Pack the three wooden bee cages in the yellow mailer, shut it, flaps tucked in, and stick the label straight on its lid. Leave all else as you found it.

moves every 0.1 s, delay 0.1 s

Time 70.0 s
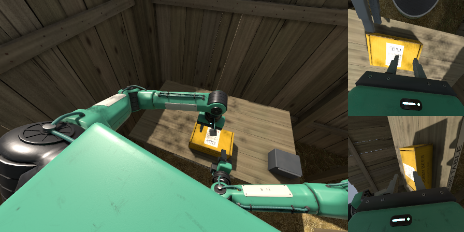C554 R556657304532542585485591460040e625603250 L537646331500600501406500535040e447607349

R505490497
hold
hold
hold
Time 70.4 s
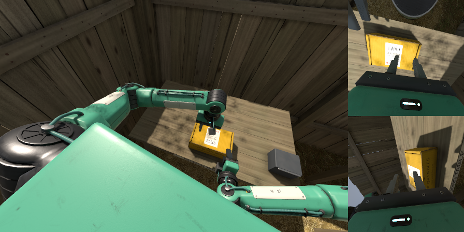C554 R559652303532542585485591461040e628600248 L536646331500600500406500535040e446606350

L499499499
hold
L500499498
hold
L500499499
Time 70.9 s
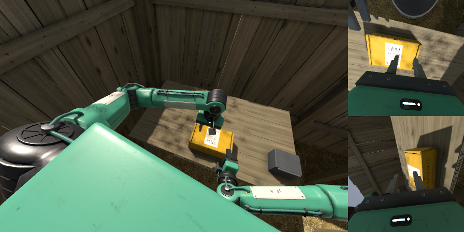C554 R559652303532542585485591461040e628600248 L536646330500600500406500535040e446606350

L500499499
hold
hold
hold
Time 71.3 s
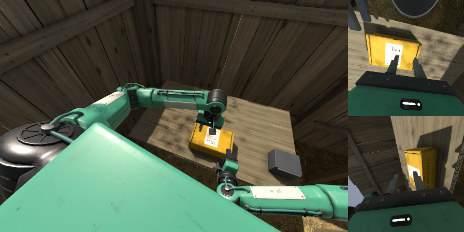C554 R559652303532542585485591461040e628600248 L536645330500600500406500535040e447606350

hold
hold
hold
hold
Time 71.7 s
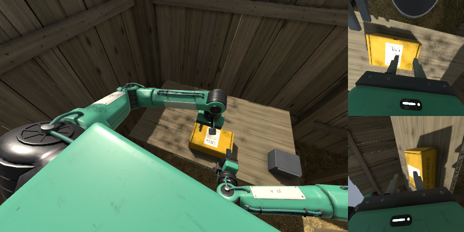C554 R559652303532542585485591461040e628600248 L536645330500600500406500535040e447606350

done
